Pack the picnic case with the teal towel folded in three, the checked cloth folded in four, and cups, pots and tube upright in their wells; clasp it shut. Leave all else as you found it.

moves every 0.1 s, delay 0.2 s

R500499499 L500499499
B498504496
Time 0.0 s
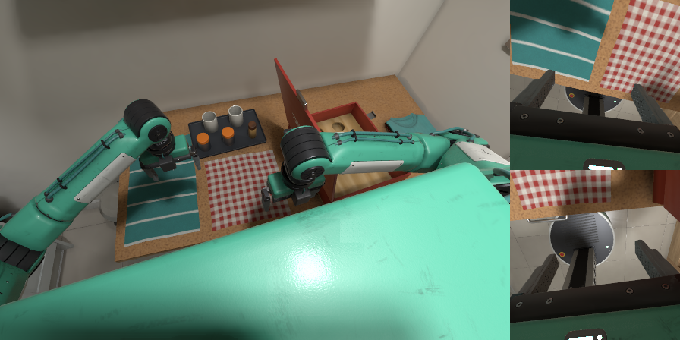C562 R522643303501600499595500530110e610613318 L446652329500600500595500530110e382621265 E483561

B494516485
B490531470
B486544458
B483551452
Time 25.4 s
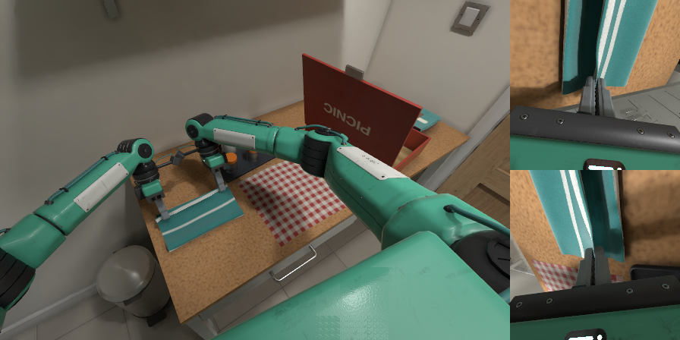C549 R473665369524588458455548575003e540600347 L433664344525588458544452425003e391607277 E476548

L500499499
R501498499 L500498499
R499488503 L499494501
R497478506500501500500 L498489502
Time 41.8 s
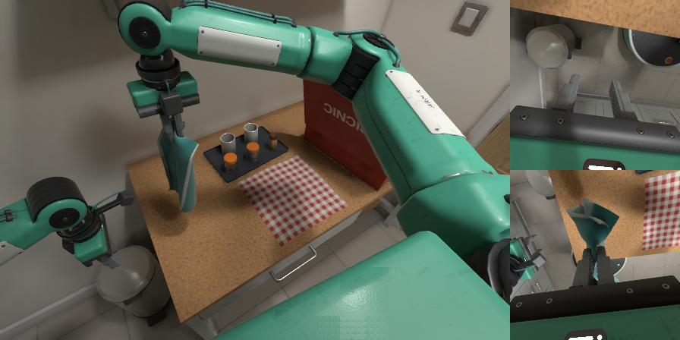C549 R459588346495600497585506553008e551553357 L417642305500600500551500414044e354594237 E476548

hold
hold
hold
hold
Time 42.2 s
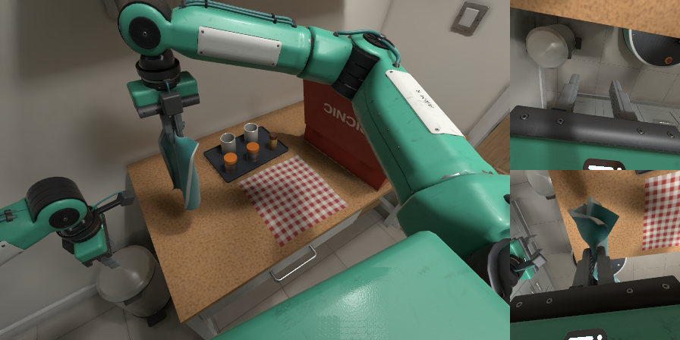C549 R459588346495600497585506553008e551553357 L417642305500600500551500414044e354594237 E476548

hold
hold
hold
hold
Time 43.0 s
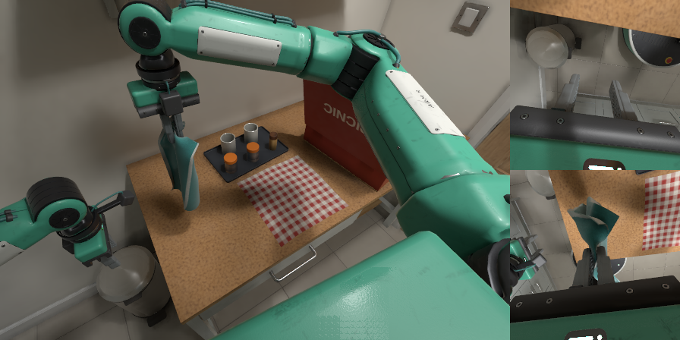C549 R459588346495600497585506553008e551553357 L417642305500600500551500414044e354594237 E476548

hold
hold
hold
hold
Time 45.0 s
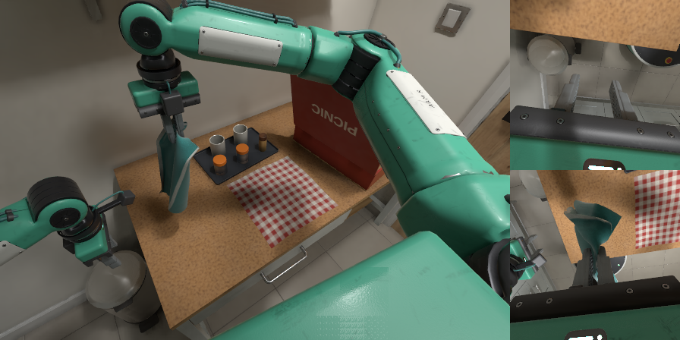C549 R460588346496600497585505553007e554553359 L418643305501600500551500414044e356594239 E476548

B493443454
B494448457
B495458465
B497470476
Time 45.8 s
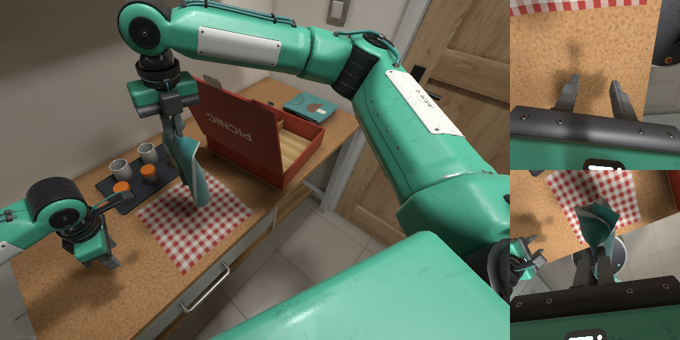C549 R458588345495600497585506553007e549553357 L416642304499600499551500414044e351594236 E476548

hold
hold
hold
hold
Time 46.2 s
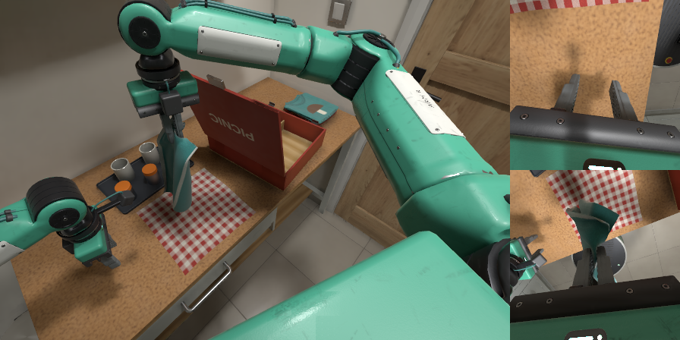C549 R459588346495600497585505553007e552553358 L417642305500600500551500414044e354594237 E476548

hold
hold
hold
hold
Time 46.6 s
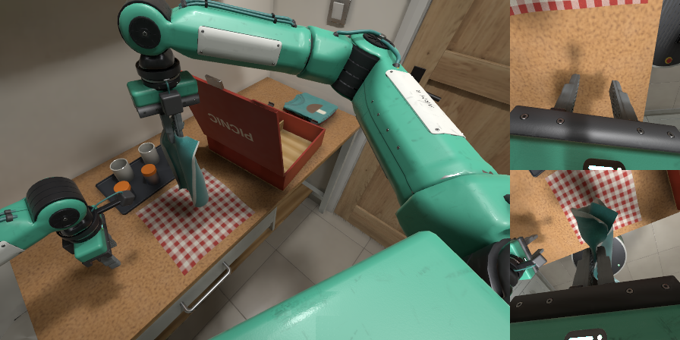C549 R459588346495600497585506553007e551553357 L417642305500600500551500414044e354594237 E476548

hold
hold
hold
hold
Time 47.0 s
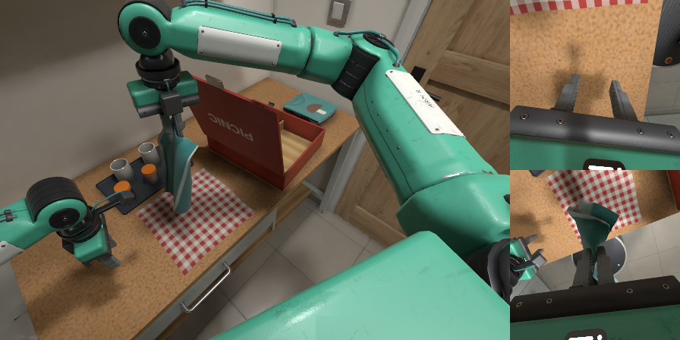C549 R459588346495600497585506553007e551553357 L417642305500600500551500414044e354594237 E476548

hold
R512499497500498500500
R523499494500497500500
R532498492500496500500
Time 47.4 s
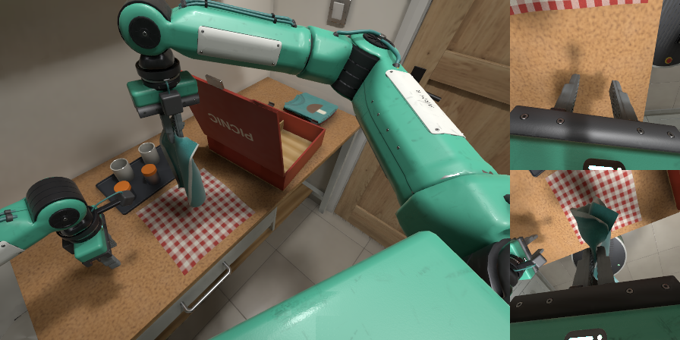C549 R459588346495600497585506553007e551553357 L417642305500600500551500414044e354594237 E476548

R536497490500495500500
R540498489500493500500
R544499488500492500500
R547498487500493500500
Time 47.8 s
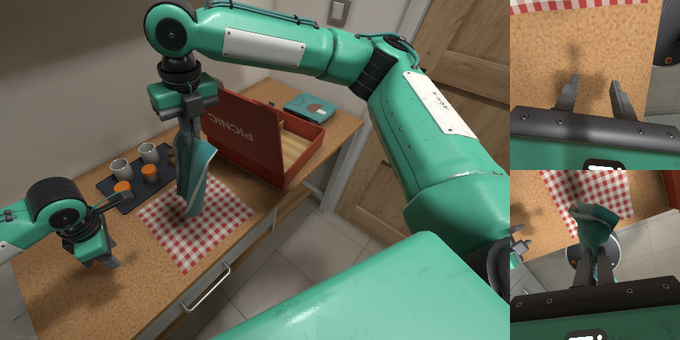C549 R470587343495600497582505558007e562554358 L417642305500600500551500414044e354594237 E476548

R549498487500493500500
R550498487499492499500
R550498487499492499500e546501486
R550498488500492499500e548500483 Le501500502
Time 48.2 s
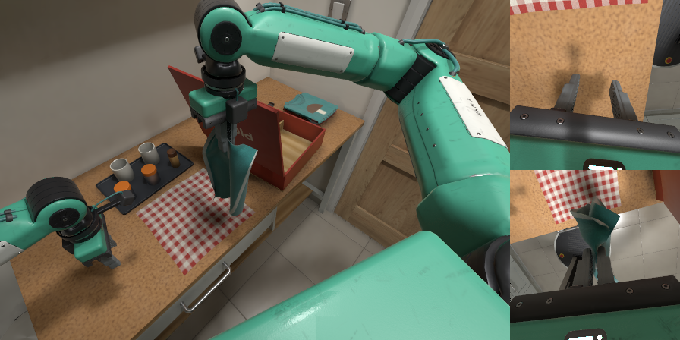C549 R489587338495600497575506566007e580556355 L417642305500600500551500414044e354594237 E476548

R550498490500492500500e547502479
R550499496500491499500e547505476
R549497503500491499500e549501472
R547499511499494499500
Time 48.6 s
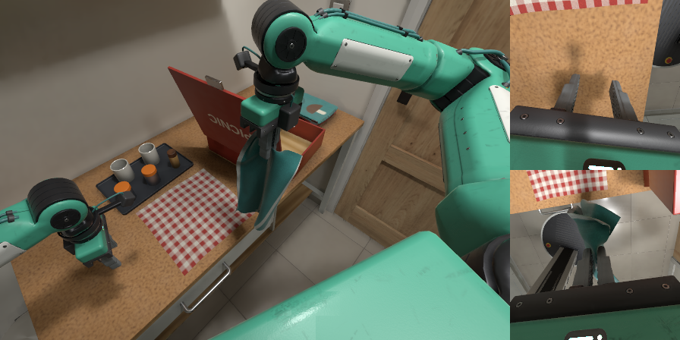C549 R510587334496600496567506574007e600558348 L417643305500600500551499414044e354594237 E476548

R544498519
R540498527500499499500
R536499533
R533499537
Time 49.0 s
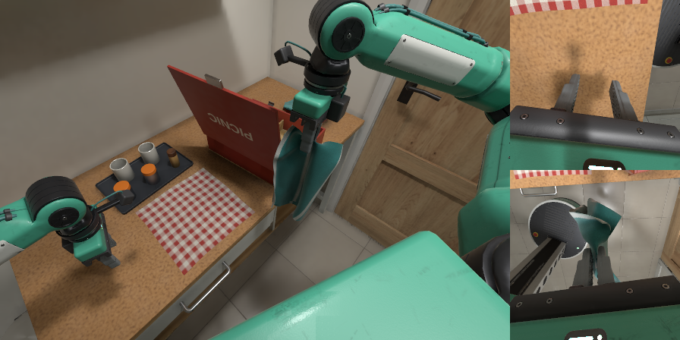C549 R529586338496600495560506580007e620558335 L417642305500600500551500414044e353594237 E476548

R530499538
R526499540
R522499542
R514499543
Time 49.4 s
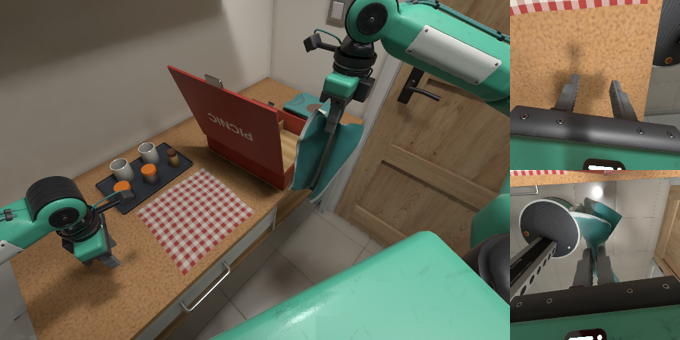C549 R544586353497600495559506580007e629559327 L417642305500600500551500414044e353594237 E476548

R505499541e488500513
R496499538e483499518
R490498536e479499521
R484498534e474500524
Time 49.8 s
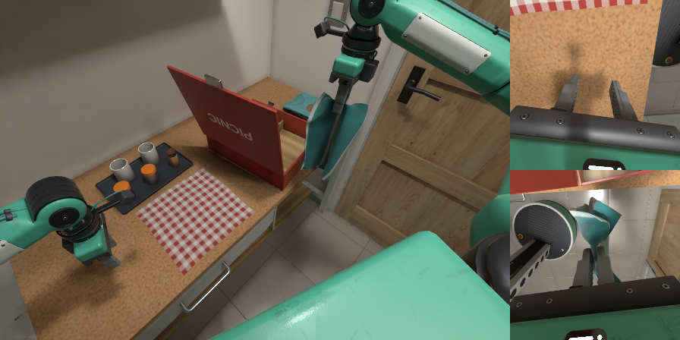C549 R550586372497600495559506580007e627560328 L417642305500600500551500414044e353594237 E476548

R479498531e472500524
R475499529e469500525
R473498528e468500523
R473498528e467499522
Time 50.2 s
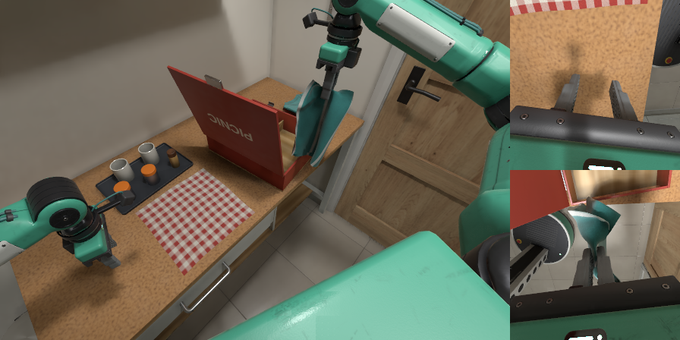C549 R545586386497600495559506580007e618560337 L417642305500600500551500414044e353594237 E476548

R473498528e466498521
R474499526e466497519 Le500499501
R475499524e466496517
R478499522
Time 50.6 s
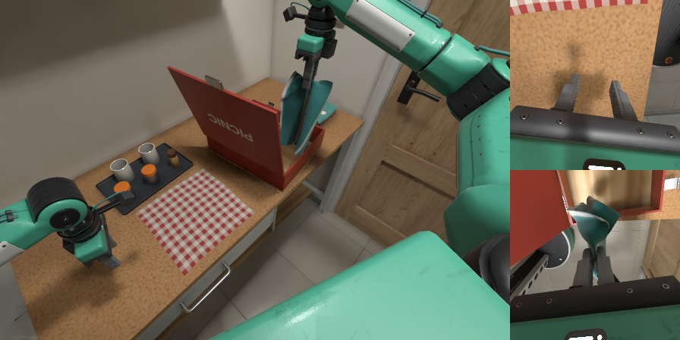C549 R535586399497600495559506580007e605560345 L417643305500600500551500414044e353594237 E476548

R482498518
R486498513
R490498509
R495499505
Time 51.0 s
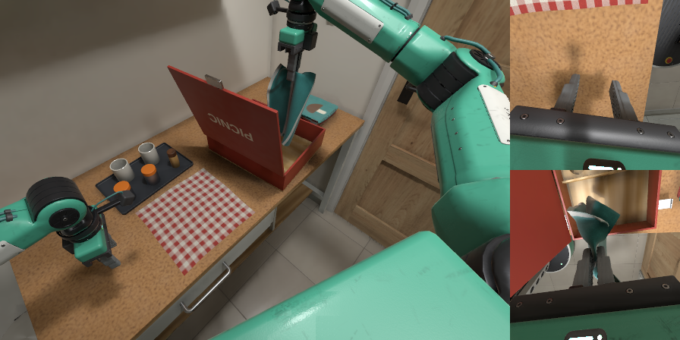C549 R526586409497600495559506580007e593558351 L417642305500600500551500414044e353593237 E476548

R498499501
hold
hold
hold
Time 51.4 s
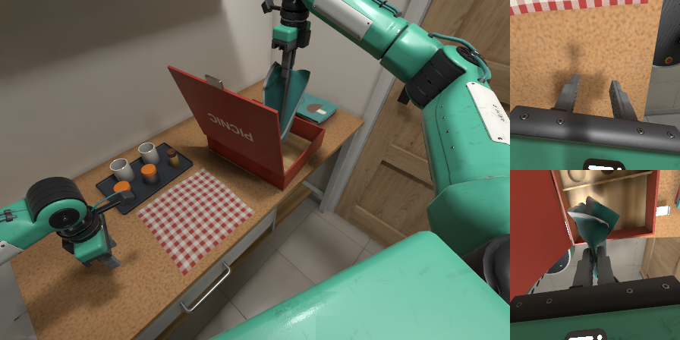C549 R523586412497600495559505580007e589557352 L417642305500600500551500414044e353594237 E476548

hold
hold
hold
hold
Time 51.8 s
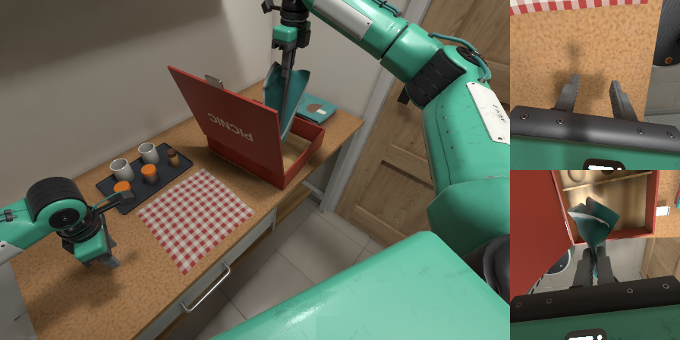C549 R523586412497600496559505580007e589557352 L417642305500600500551500414044e353594237 E476548

hold
hold
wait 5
R499509495
R497520492
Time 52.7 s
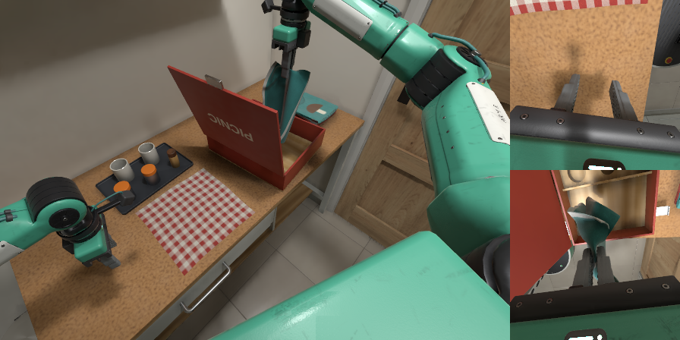C549 R523586412497600496559505580007e589557352 L417642305500600500551500414044e353594237 E476548

R496528489
R495530488500500501500
R494532487
R494532487e504511498
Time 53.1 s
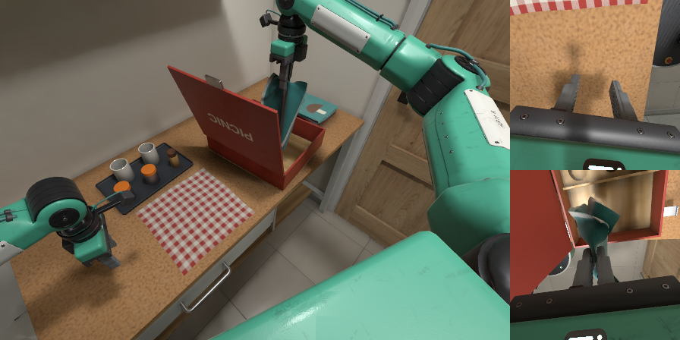C549 R522595408497600496559505580007e591561351 L417642305500600500551500414044e353594237 E476548

R492531487
R491531487
R493533488
R496533493
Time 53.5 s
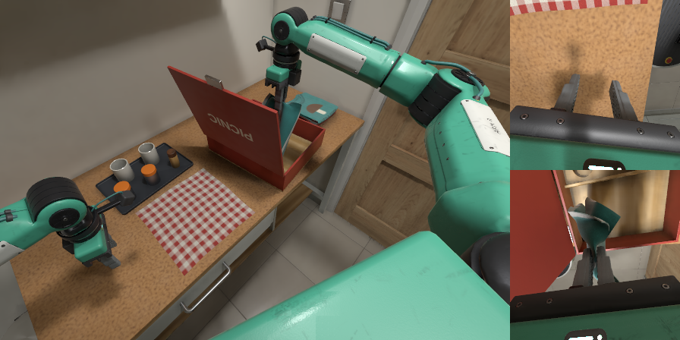C549 R519609404497600496559506580007e594566350 L417642305500600500551500414044e353594237 E476548

R503531502
R509528511
R514525517
R515524520
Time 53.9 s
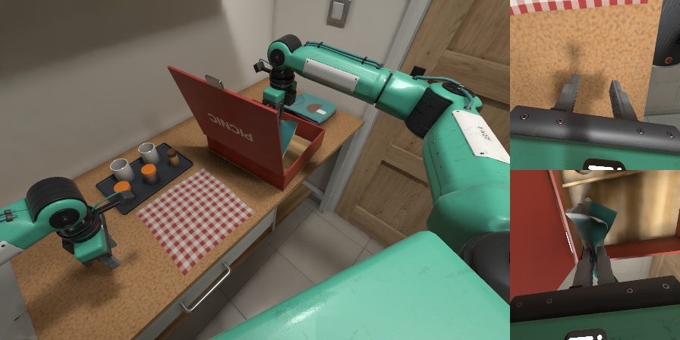C549 R518623403497600495559506580007e594573349 L417642305500600500551500414044e353594237 E476548

R516523521
R515523520
R515524519
R515524519
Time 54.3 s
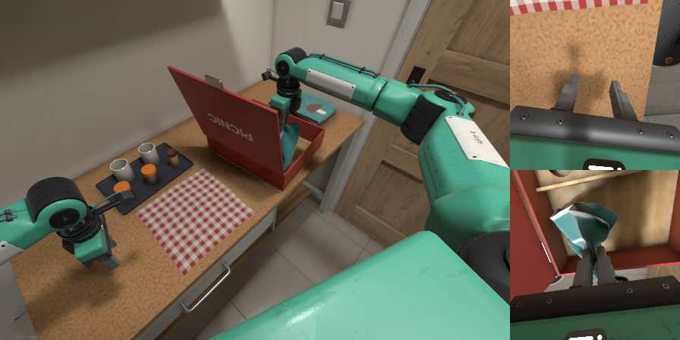C549 R525634411496600495559506580007e594577349 L417642305500600500551500414044e353594237 E476548

R516524519e490505503
R515524519
R514524519
R514526518
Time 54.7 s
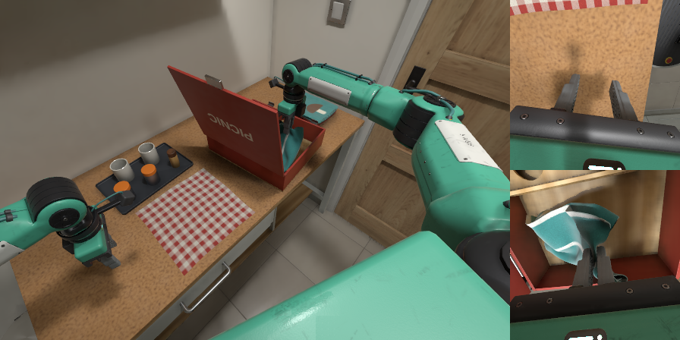C549 R531644420496600495559506580007e591580349 L417642305500600500551500414044e353593237 E476548

R513527516
R512528514
R510527512
R508525510
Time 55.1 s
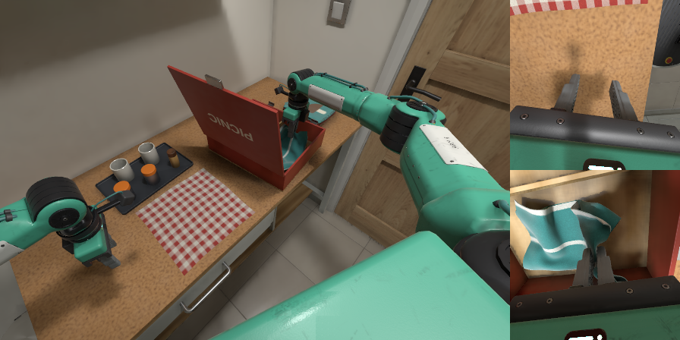C549 R537656428496600495559506580007e585584350 L417642305500600500551500414044e353593237 E476548

R506520507
R504515505501500500531
R503508502
hold
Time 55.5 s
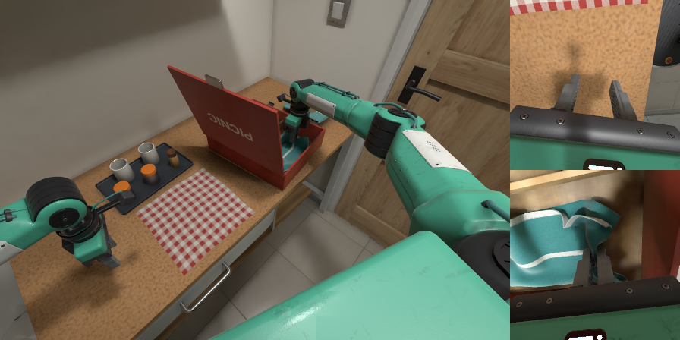C549 R540666432496600495559506580007e578588351 L417642305500600500551500414044e353593237 E476548

hold
R501497498
R501487496
R502475493
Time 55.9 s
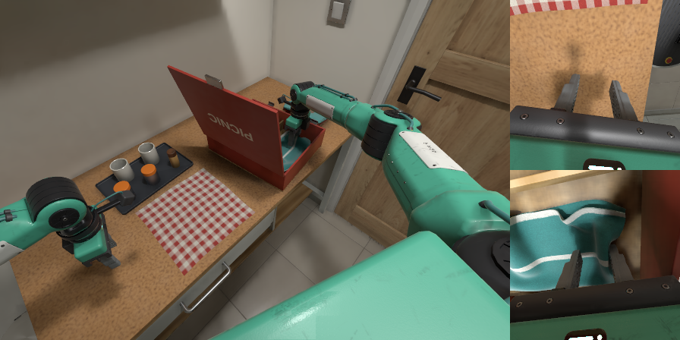C549 R540668433496600496559506580038e576589351 L417642305500600500551500414044e353593237 E476548

R503463490e520483500
R505457488
R505454488
R504457489
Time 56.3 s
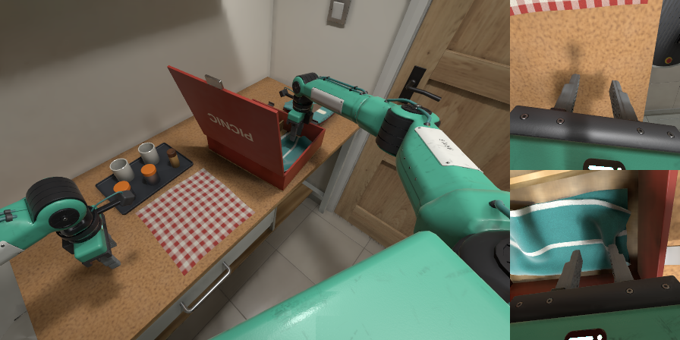C549 R541657430496600496559505580038e584585350 L417642305500600500551500414044e353594237 E476548

R503464491
R502473493
R501484496
R500494497
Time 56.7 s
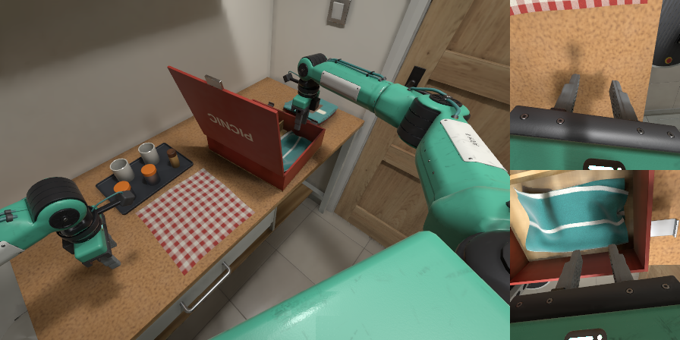C549 R543641426496600496559505580038e593579349 L417642305500600500551500414044e353594237 E476548

hold
hold
R494499488
R488499476
R484500465e514500494
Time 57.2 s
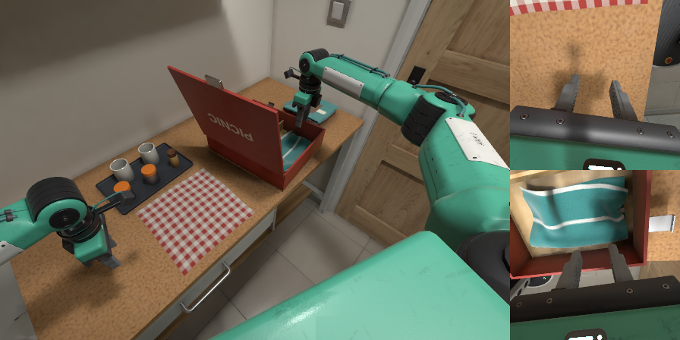C549 R543638426496600496559506580038e594577348 L417642305500600500551500414044e353594237 E476548

R481500459e514499494
R478500455
R477501453
R478501454
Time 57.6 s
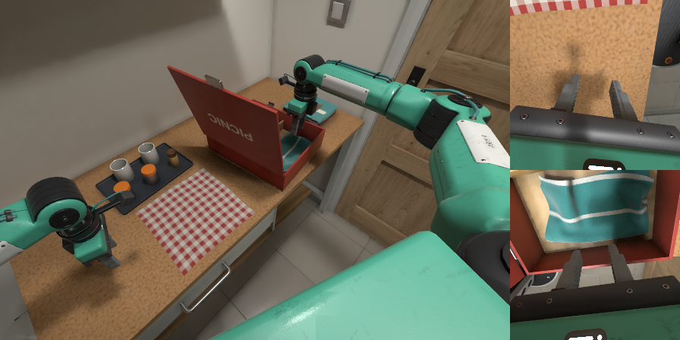C549 R537639413497600496559505580038e601577346 L417642305500600500551500414044e353594237 E476548

R480500458
R483500466
R487500475
R493500485
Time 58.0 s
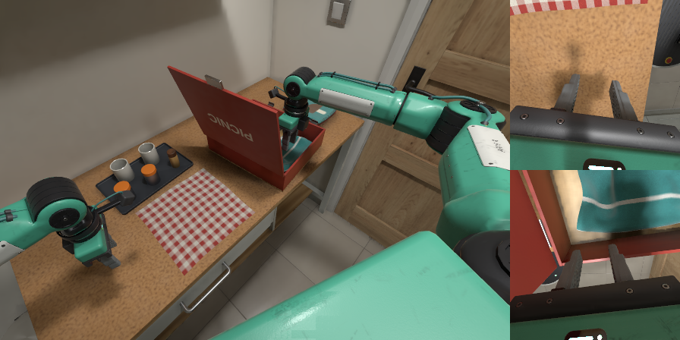C549 R528639395496600496560505580038e606578343 L417642305500600500551500414044e353594237 E476548

hold
hold
R500499499
R500499501500500500493
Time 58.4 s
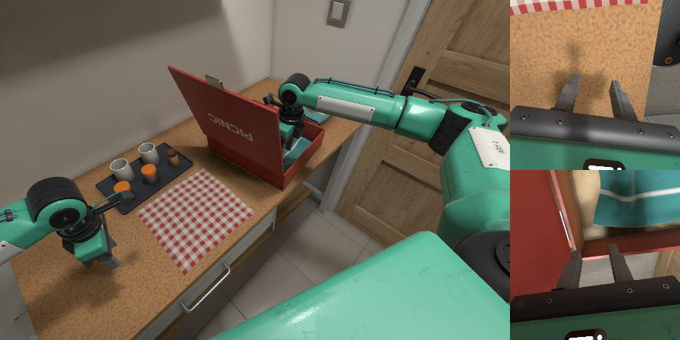C549 R525640388496600496559505580038e606579342 L417642305500600500551500414044e353594237 E476548

R499503511
R499507523501500499485
R498511536e477502512
R499512544502500498489
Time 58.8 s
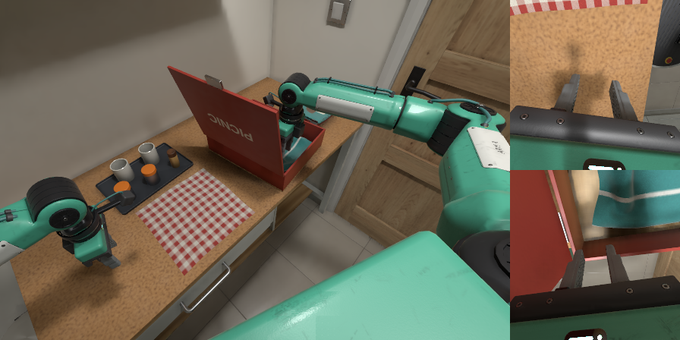C549 R525640390496600496560506580031e605579343 L417642305500600500551500414044e353594237 E476548

R499513549
R499514549502500498492
R499514545503500499500
R499515537503500499500
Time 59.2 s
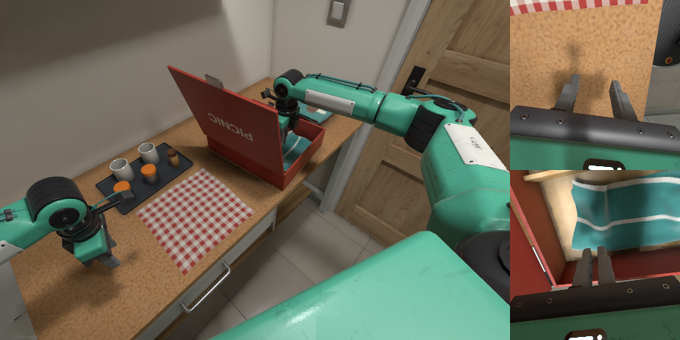C549 R524646408498600497560503580009e594581348 L417642305500600500551500414044e353593237 E476548

R499520523
R498525510
R499528503
R498528501
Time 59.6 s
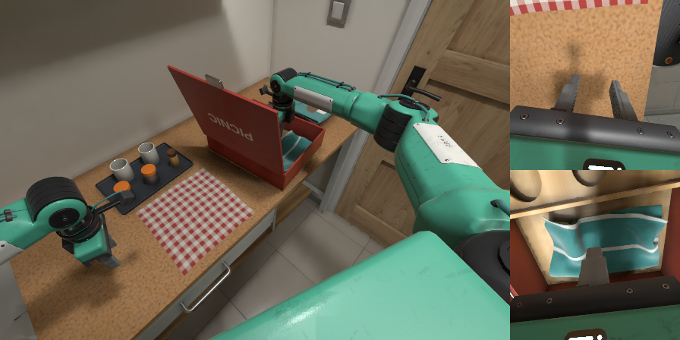C549 R523653423500600499560501580000e581584351 L417642305500600500551500414044e353593237 E476548

R497526498e487510500
R494522494e489508500
R491513488
R488506483
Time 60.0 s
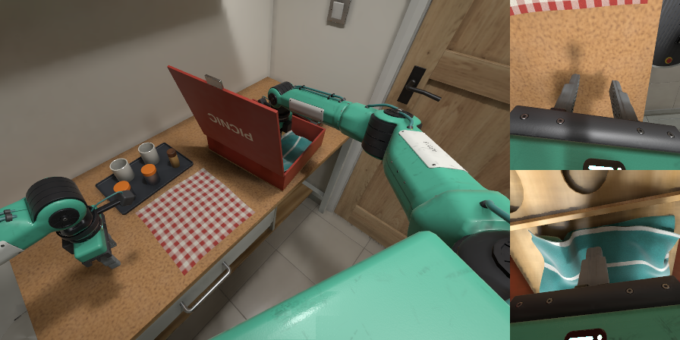C549 R522665425500600499560501580000e576589351 L417642305500600500551500414044e353593237 E476548

R487500481
R486499480
R486499480
R486500480
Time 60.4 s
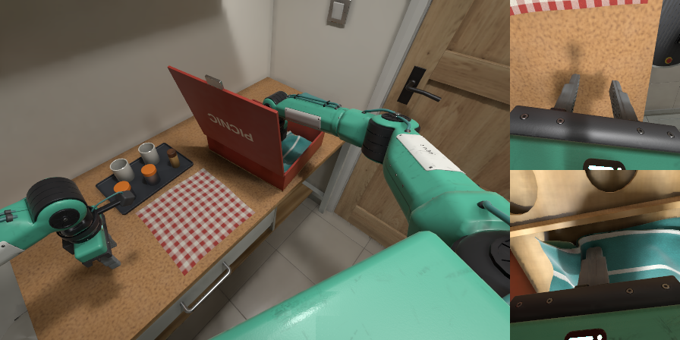C549 R518669419500600500560500580000e577591350 L417642305500600500551500414044e353594237 E476548

R486500480
R487498481
R491491483
R495482485
